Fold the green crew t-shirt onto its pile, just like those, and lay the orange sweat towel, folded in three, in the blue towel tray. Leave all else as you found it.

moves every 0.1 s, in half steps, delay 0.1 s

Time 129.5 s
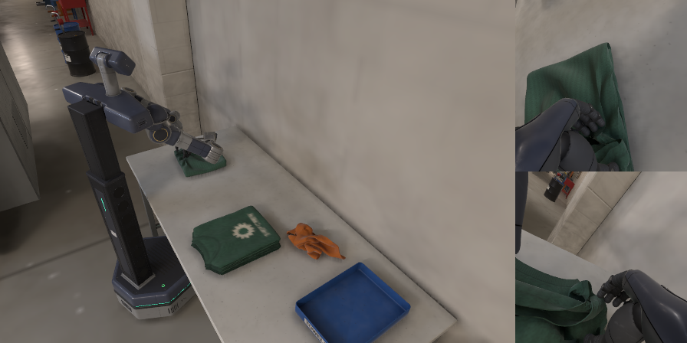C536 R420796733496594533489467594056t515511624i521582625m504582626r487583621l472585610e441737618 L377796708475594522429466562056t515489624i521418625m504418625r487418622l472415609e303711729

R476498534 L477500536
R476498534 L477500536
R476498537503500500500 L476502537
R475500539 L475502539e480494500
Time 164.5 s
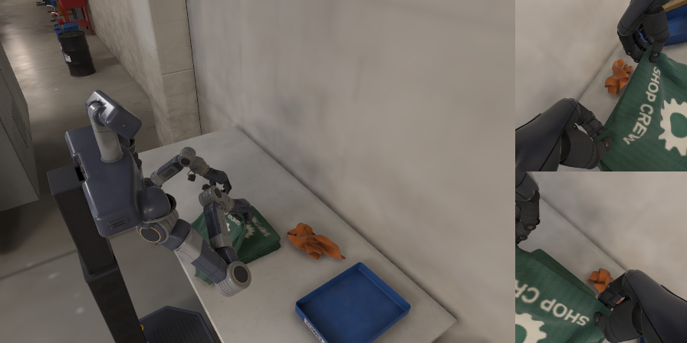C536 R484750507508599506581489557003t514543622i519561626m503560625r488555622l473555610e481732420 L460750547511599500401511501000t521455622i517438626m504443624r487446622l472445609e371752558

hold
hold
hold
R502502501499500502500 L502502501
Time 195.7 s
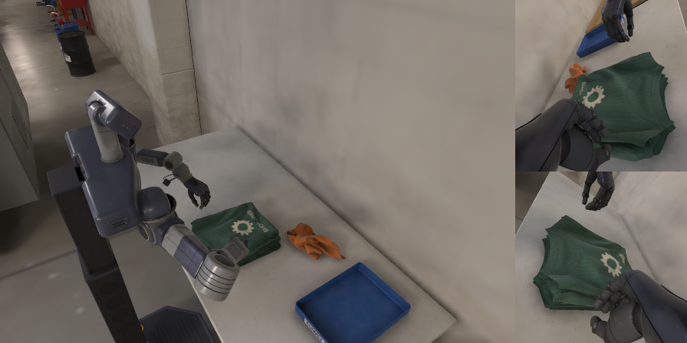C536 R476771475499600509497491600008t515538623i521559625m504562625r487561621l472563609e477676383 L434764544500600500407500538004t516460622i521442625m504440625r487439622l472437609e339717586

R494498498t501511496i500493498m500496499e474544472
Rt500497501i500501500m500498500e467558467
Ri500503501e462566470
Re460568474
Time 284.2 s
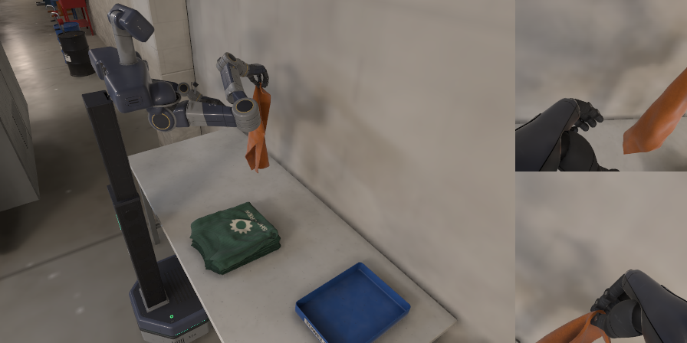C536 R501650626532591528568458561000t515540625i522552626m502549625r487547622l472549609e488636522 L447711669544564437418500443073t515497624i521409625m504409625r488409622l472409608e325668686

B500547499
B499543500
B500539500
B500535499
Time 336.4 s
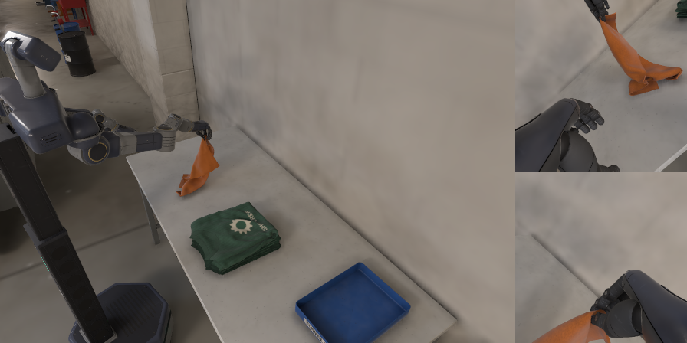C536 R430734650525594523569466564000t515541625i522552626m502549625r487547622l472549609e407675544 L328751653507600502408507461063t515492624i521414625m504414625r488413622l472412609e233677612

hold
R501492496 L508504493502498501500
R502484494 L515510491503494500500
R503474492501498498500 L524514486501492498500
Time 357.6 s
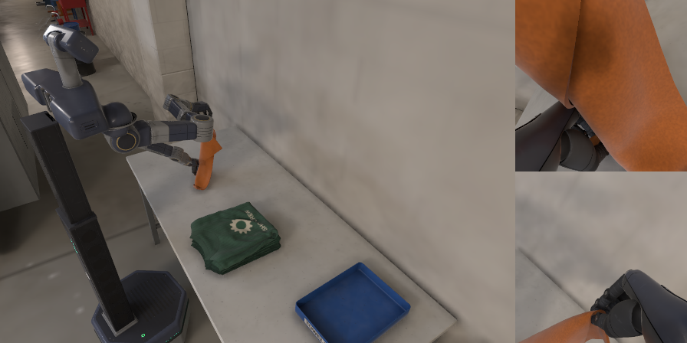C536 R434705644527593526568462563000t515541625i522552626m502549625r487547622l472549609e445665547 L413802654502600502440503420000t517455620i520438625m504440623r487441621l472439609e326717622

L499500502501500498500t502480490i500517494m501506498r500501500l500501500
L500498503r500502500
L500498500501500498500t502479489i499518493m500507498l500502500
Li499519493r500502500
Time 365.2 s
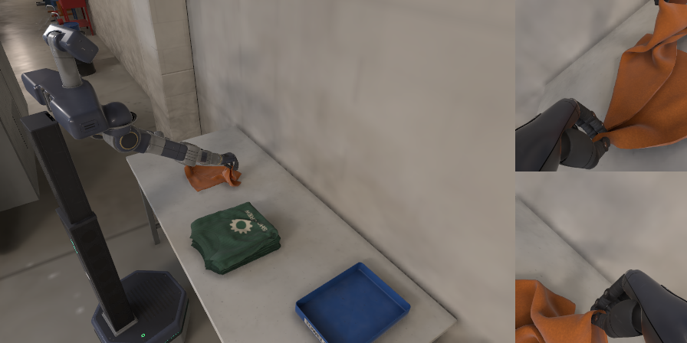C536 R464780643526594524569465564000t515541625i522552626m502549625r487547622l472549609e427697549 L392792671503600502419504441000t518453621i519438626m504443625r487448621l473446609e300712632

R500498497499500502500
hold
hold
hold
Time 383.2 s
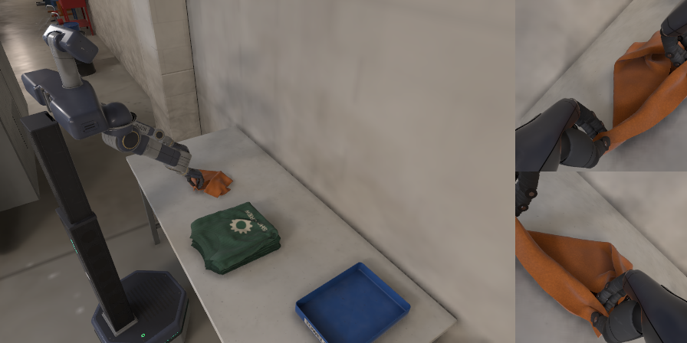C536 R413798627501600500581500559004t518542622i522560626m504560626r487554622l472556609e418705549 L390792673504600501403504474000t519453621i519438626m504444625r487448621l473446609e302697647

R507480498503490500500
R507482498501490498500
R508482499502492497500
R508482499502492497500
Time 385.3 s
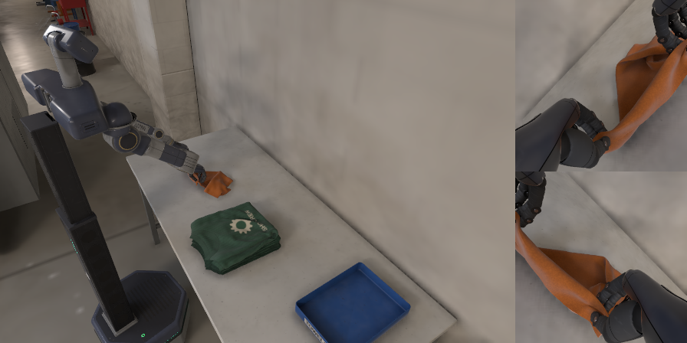C536 R417788627503600502572496569003t518542622i522560626m504560626r487554622l472555609e428702543 L390788672504600501404504474000t519453621i519438626m504444625r487448621l473446609e301693650

R512446497503494500500e530476488 L506446489
R514442495503494500500e533474487 L507442488500496497500
R514442495501494498500e531474486 L507440488500496497500
R512442494501494498500e528476487 L507440488501496498500
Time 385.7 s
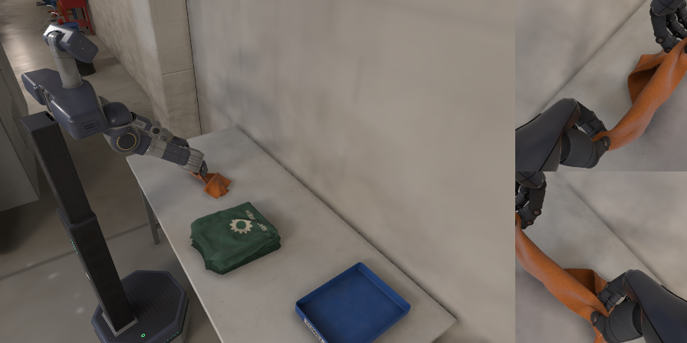C536 R421775626504600504569494572003t518542622i522560626m504560626r487554622l472555609e434696539 L392775670506600502405506471000t519453621i519438626m504444625r487448621l473446609e296689651

R512442494502494497500e527476485 L508440486501496498500
R513442493i498480492e525474484 L508442486500496497500
R512442491501496498500e524472486 L508444486500496497500
R513442490501494498500e525472484 L508444486501496498500
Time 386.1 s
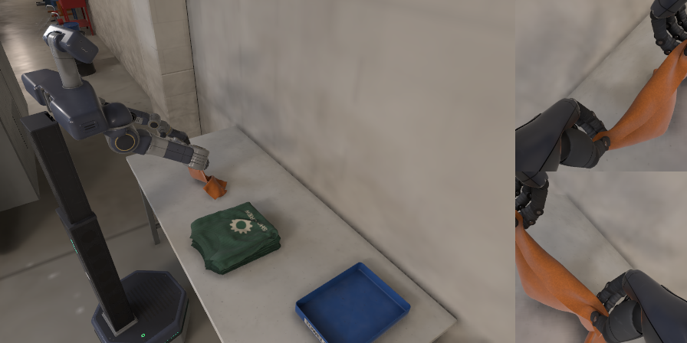C536 R423764626505600506567492574003t519542622i522560626m504560626r487554622l472555609e440691536 L394764669508600503406508468000t519453621i519438626m504444625r487448621l473446609e292688651

R511444489501494498500e524474483 L508442486501496498500
R511442489503496500500r500499500e521474483 L507442485501496498500
R510442490503496500500e520472485 L507442485501496498500
R510444487501496498500e520472485 L507444485500498497500
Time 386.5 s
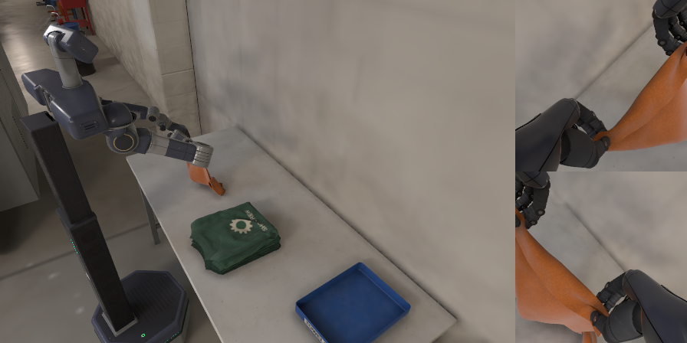C536 R426751624506600507564491577003t519542622i522560626m504560626r487554622l472555609e445685532 L396752666509600504407509465000t519453621i519438626m504444625r487448621l473446609e290686651

R510444487502496497500e520472485 L507444485500498497500
R513444487e518472484 L508444483502496497500
R513444487503498500500e516472482 L509442482
R511444486503496500500e516468482 L508442483501498498500
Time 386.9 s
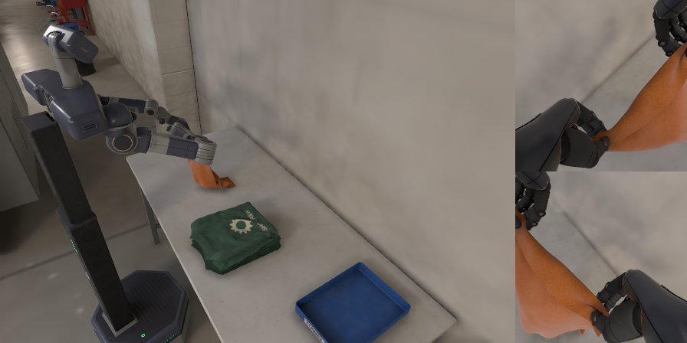C536 R428739622507599509562489578003t519542622i522560626m504560626r487553622l472555609e449679528 L397739663511599505408512463000t519453621i520438626m504444625r487448621l473446609e289683653

R511444486501496498500 L509444482500498497500
R511442486501498498500 L508444481500496497500
R512444484502496497500 L508444481501496498500
R512444484 L508444481502498497500
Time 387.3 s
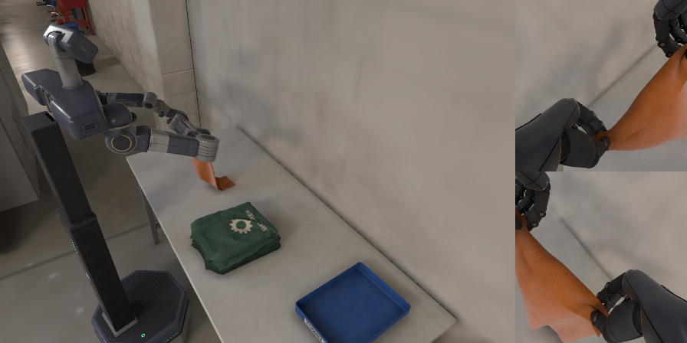C536 R431727619508599511560487579003t519542622i522560626m504560626r487553622l472555609e452673523 L400727660512599505409514461000t519453621i520438626m504444625r487448621l473446609e291680654

R512444484503498500500e512466481 L508444481502498497500e514478511
R512444484503496500500l500499500 L508444481501496498500e517474514
R514444483501496498500 L509444479501496498500e520476513
R512444481502496497500 L507444478e519478512
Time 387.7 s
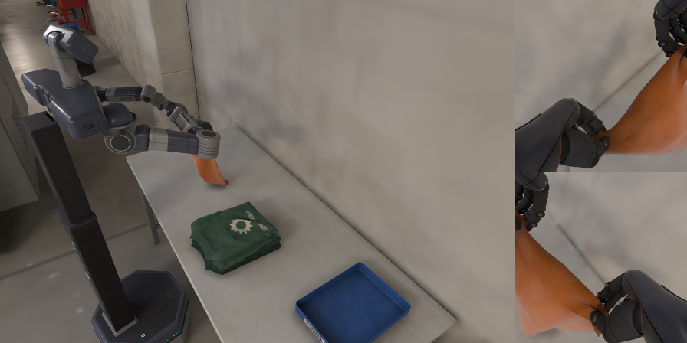C536 R435713616509599513557484581003t519542622i523560626m504560626r487553622l472555609e454665518 L402713656514599507410516459000t519453621i520438626m504444625r487448621l473446609e293675657

R512444481 L507444478500498497500e523478510
R514444483501498498500 L509444479501496496500e521474512
R514444483503496500500 L508444476502496497500
R512444481503496500500 L507444478
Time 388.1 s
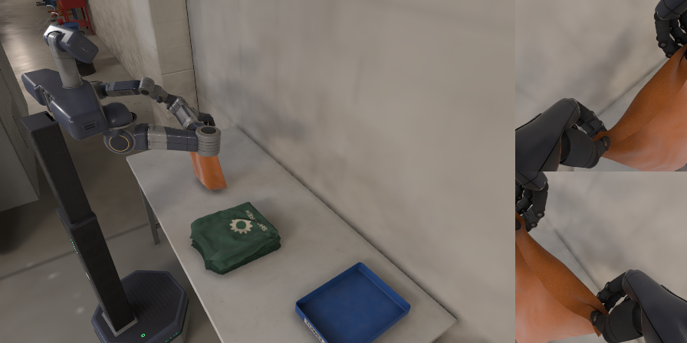C536 R438701612510598515555482582003t519542622i523561626m504560626r487553622l472555609e456659513 L404701651516598508412518457000t519453621i520438626m504443625r487448621l473446609e298669659

R513444480502498497500 L508444476501498498500
R513444480502498497500 L508446476500496497500
R512450481503496500500e500472474 L507450478e524466508
R511456483 L506454479501498498500e522468507
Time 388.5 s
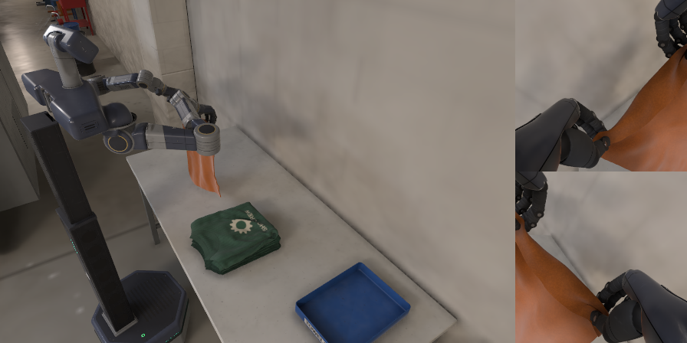C536 R440691609511598517553480582003t519542622i523561626m504560626r487553622l472555609e456653507 L406691647517598509413519455000t519453621i520438626m504443625r487448621l473446609e303663661

R508464486501498498500 L505462484e519478505
R504472488 L503474487501498498500
R501484493 L501486493
hold
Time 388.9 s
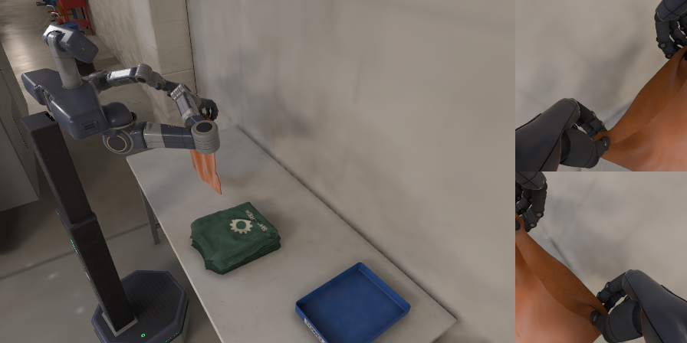C536 R442684606511598517552479583003t519542622i523561626m504560626r487553622l472555609e456650504 L407684644518598510414521454000t519453621i520438626m504443625r487448621l473446609e306659662

hold
hold
hold
hold
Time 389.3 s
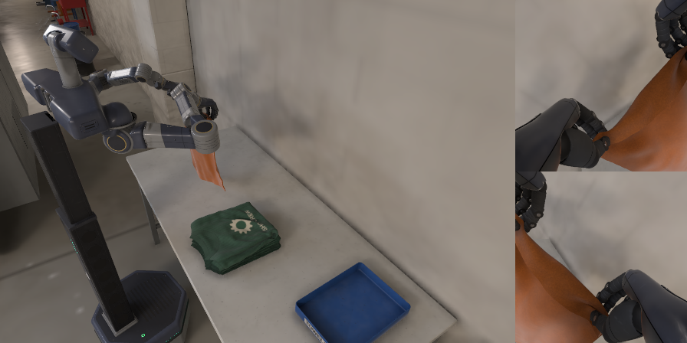C536 R442684606511598517552479583003t519542622i523561626m504560626r487553622l472555609e456650504 L407684644518598510414521454000t519453621i520438626m504443625r487448621l473446609e306659662

hold
R497498500
hold
hold
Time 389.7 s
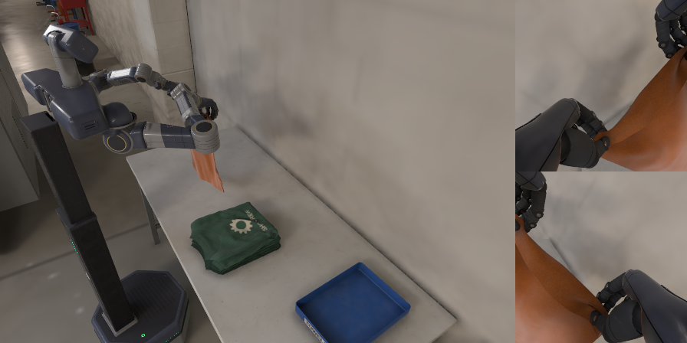C536 R442684607511598517552479583003t519542622i523561626m504560626r487553622l472555609e456650504 L407684644518598510414521454000t519453621i520438626m504443625r487448621l473446609e306659662

hold
hold
hold
hold
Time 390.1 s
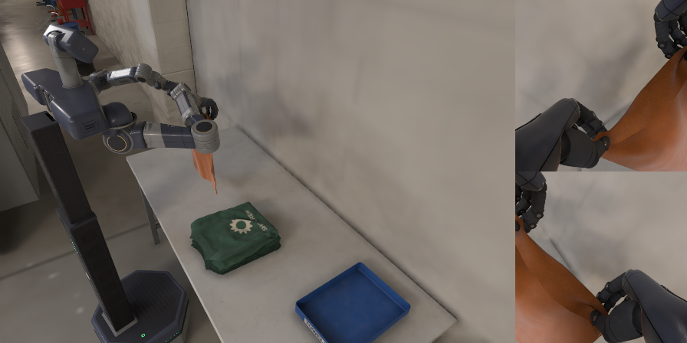C536 R442684607511598517552479583003t519542622i523561626m504560626r487553622l472555609e456650504 L407684644518598510414521454000t519453621i520438626m504443625r487448621l473446609e306659662

hold
B497504498
B492512493
R494498498 B485522486
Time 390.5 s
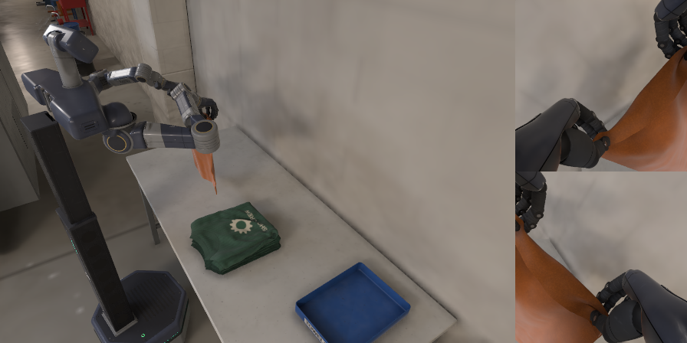C536 R442684606511598517553480583003t519542622i523561626m504560626r487553622l472555609e453650504 L407684644518598510413520455000t519453621i520438626m504443625r487448621l473446609e305659663

B478532481
B472541477
B468547473
B466550470
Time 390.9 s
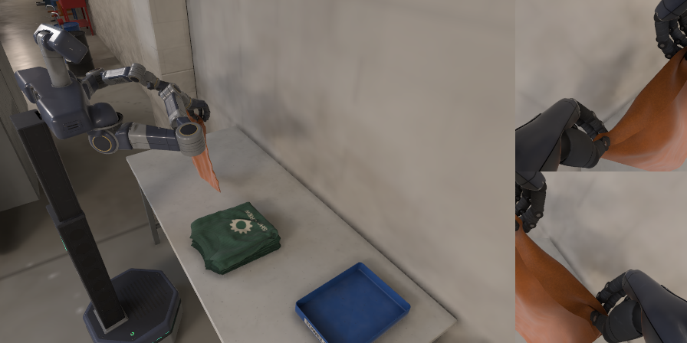C536 R425684603512598517558479579003t519542622i523561626m504560626r487553622l472555609e431650500 L393684643519598508410521461000t519452621i520438626m504443625r487448621l473446609e293659669

B465552469
Rm501488495 B466551470
B469547472
B473540476
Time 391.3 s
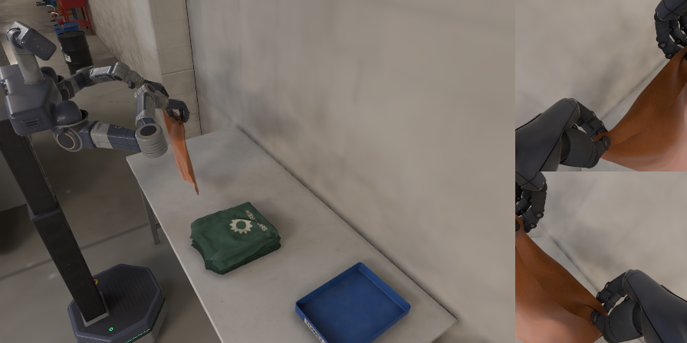C536 R407684601514598515564479574003t519542622i523561626m504560626r487553622l472555609e401650497 L378684644520598507407521468000t519452621i519438626m504444625r487448621l473446609e281659678

B478532481
B484523486
Rt501527486 B491513492
hold
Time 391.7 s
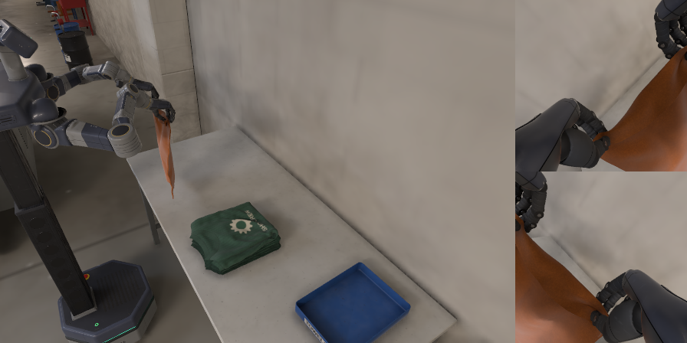C536 R395683601515598514568479570003t519542622i523561626m504560626r487553622l472555609e387650497 L368684645520598505406521474000t519452621i519438626m504444625r487448621l473446609e275659683

hold
hold
hold
L489496501
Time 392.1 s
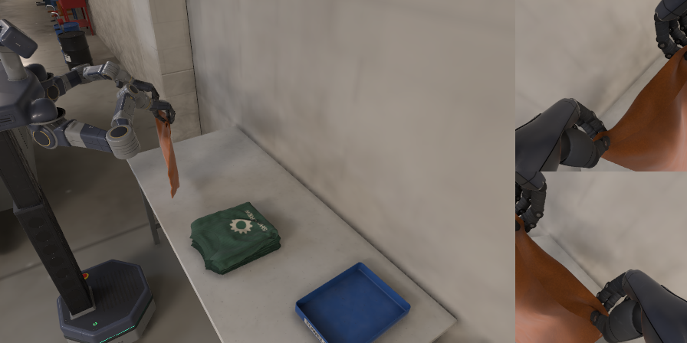C536 R397684600514598515569480570003t519543622i523561626m504560626r487553622l472555609e387650497 L370684644520598506406520474000t519452621i519437626m504444625r487448621l473446609e275659683

hold
hold
hold
hold
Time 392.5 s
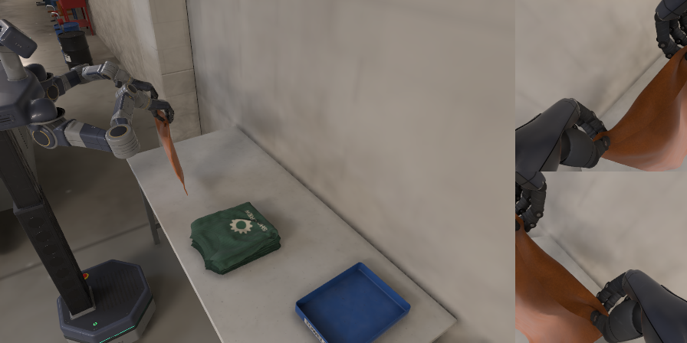C536 R395684600515598514568479570003t519543622i523561626m504560626r487553622l472555609e387650497 L368684645520598506406521474000t519452621i519438626m504444625r487448621l473446609e274659683

hold
hold
hold
hold
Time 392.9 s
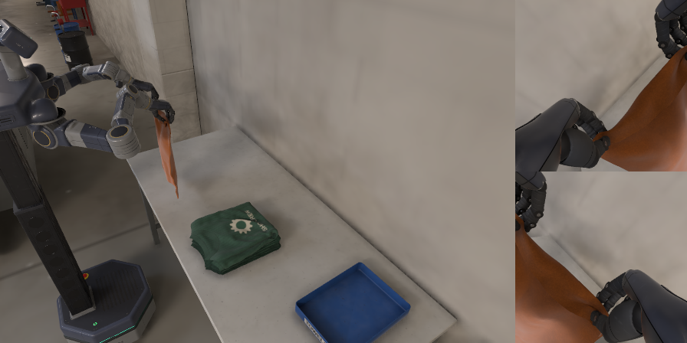C536 R396684600514598515568480570003t519543622i523561626m504560626r487553622l472555609e387650497 L369684644520598506406521474000t519452621i519437626m504444625r487448621l473446609e274659683

hold
hold
hold
hold
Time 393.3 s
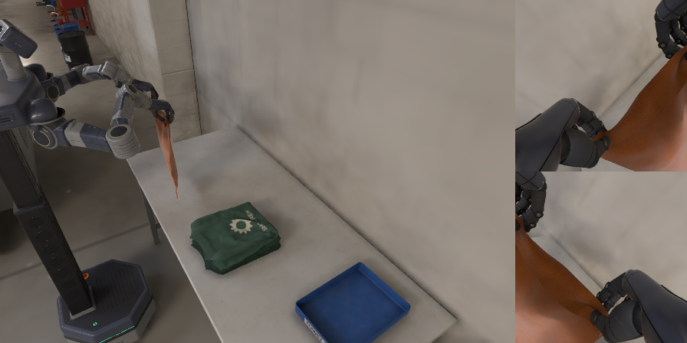C536 R395684600515598515568479570003t519543622i523561626m504560626r487553622l472555609e387650497 L369684645520598506406521474000t519452621i519438626m504444625r487448621l473446609e274659683

hold
hold
hold
hold
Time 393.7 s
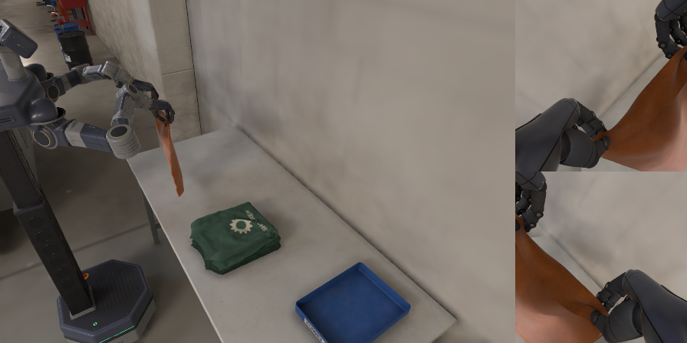C536 R396684600514598515568479570003t519543622i523561626m504560626r487553622l472555609e387650497 L369684644520598506406521474000t519452621i519437626m504444625r487448621l473446609e274659683

hold
hold
hold
hold
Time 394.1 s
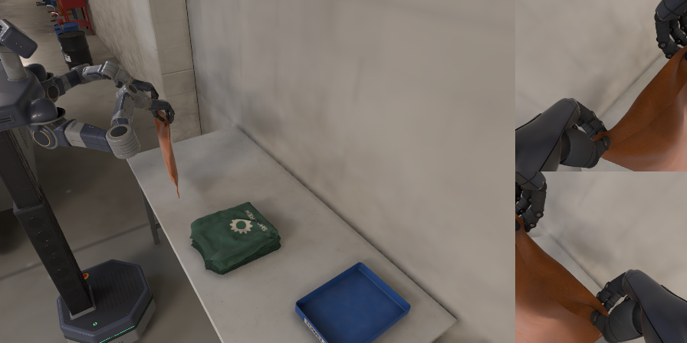C536 R396684600514598515568479570003t519543622i523561626m504560626r487553622l472555609e387650497 L369684644520598506406521474000t519452621i519437626m504444625r487448621l473446609e274659683

hold
hold
hold
hold
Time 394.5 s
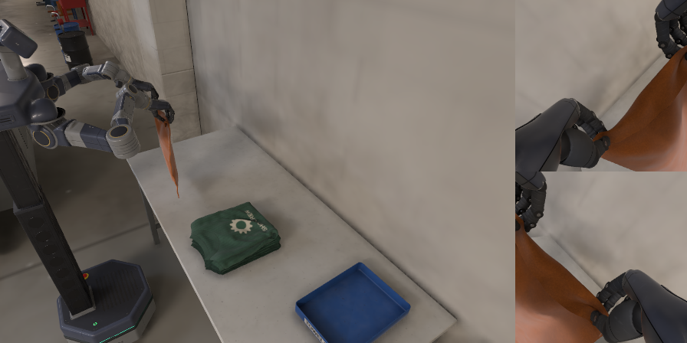C536 R396684600514598515568479570003t519543622i523561626m504560626r487553622l472555609e387650497 L369684645520598506406521474000t519452621i519437626m504444625r487448621l473446609e274659683

hold
hold
hold
hold
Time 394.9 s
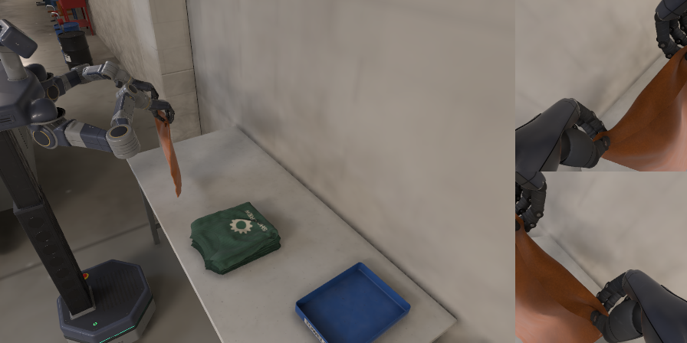C536 R396684600514598515568479570003t519543622i523561626m504560626r487553622l472555609e387650497 L369684645520598506406521474000t519452621i519438626m504444625r487448621l473446609e274659683

hold
hold
hold
hold
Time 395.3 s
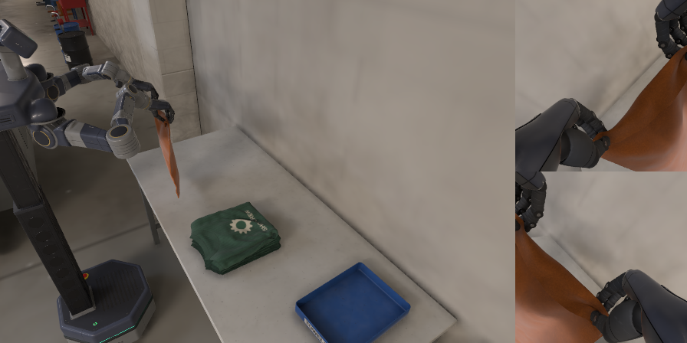C536 R396684600514598515568479570003t519543622i523561626m504560626r487553622l472555609e387650497 L369684644520598506406521474000t519452621i519437626m504444625r487448621l473446609e274659683

hold
hold
hold
hold
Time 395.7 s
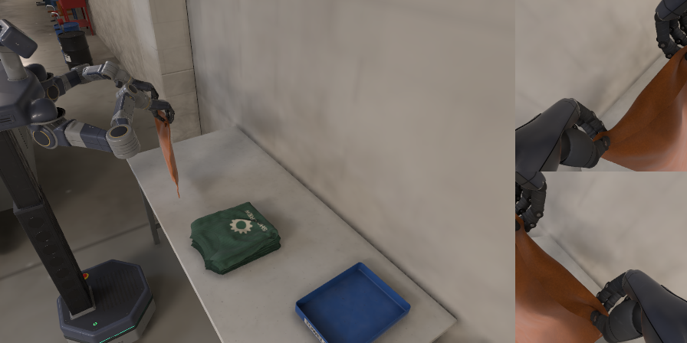C536 R396684600514598515568479570003t519543622i523561626m504560626r487553622l472555609e387650497 L369684645520598506406521474000t519452621i519437626m504444625r487448621l473446609e274659683

hold
hold
hold
hold
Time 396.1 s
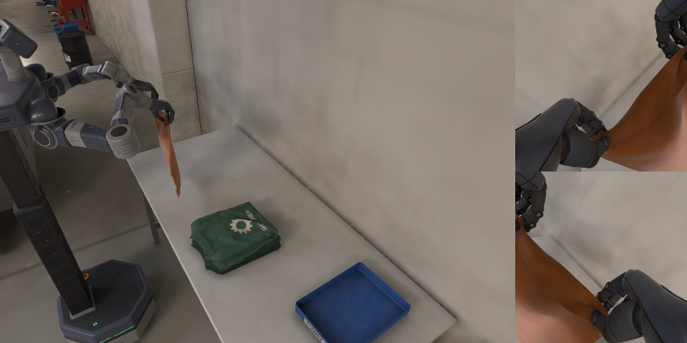C536 R396684600514598515568479570003t519543622i523561626m504560626r487553622l472555609e387650497 L369684644520598506406521474000t519452621i519437626m504444625r487448621l473446609e274659683

hold
hold
hold
hold
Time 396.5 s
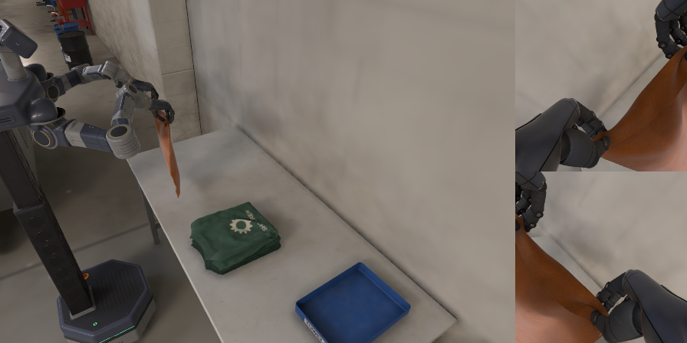C536 R396684600514598515568479570003t519543622i523561626m504560626r487553622l472555609e387650497 L369684644520598506406521474000t519452621i519437626m504444625r487448621l473446609e274659683

hold
hold
hold
hold
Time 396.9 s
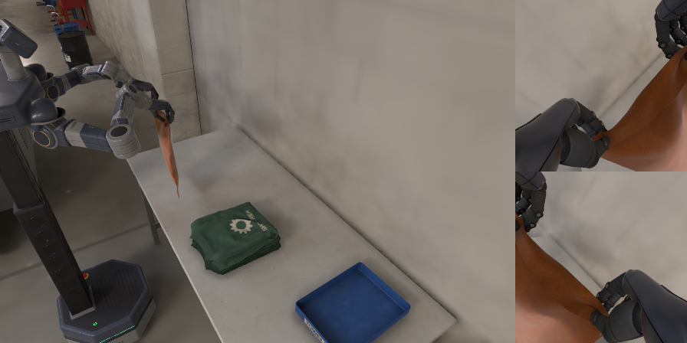C536 R396684600514598515568479570003t519543622i523561626m504560626r487553622l472555609e387650497 L369684645520598506406521474000t519452621i519438626m504444625r487448621l473446609e274659683

hold
hold
hold
hold
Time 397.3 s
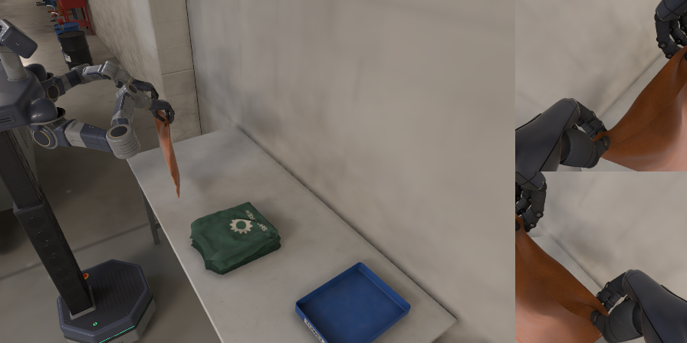C536 R396684600514598515568479570003t519543622i523561626m504560626r487553622l472555609e387650497 L369684644520598506406521474000t519452621i519437626m504444625r487448621l473446609e274659683

hold
hold
B499500500
B490500500
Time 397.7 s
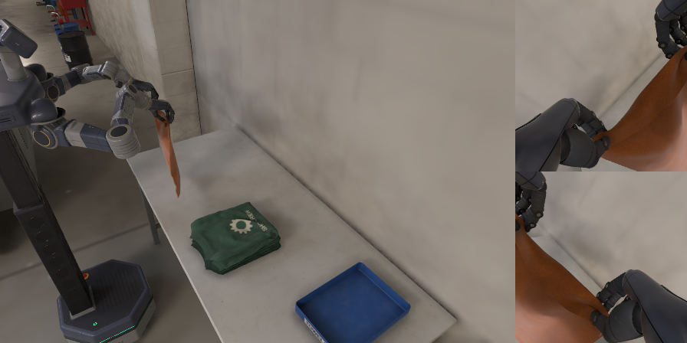C536 R395684600514598514568480570003t519543622i523561626m504560626r487553622l472555609e387650497 L369684644520598506406521474000t519452621i519437626m504444625r487448621l473446609e274659683

B477500501
B468500501
B469500500
B480500500
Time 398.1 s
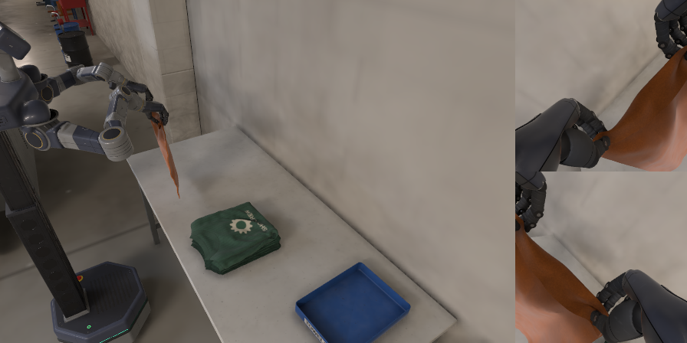C536 R383683593515598515568479570003t519543622i523561626m504560626r487553622l472555609e377650491 L356683637521598506406521474000t519452621i519438626m504444625r487448621l473446609e264659677

hold
hold
hold
hold
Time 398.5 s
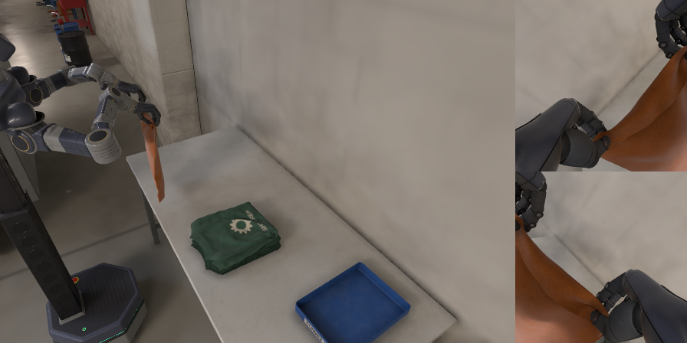C536 R386685595514598514568480570003t519543622i523561626m504560626r487553622l472555609e375650491 L359685639519598505406520473000t519452621i519437626m504444625r487448621l473446609e263659676

hold
hold
hold
hold
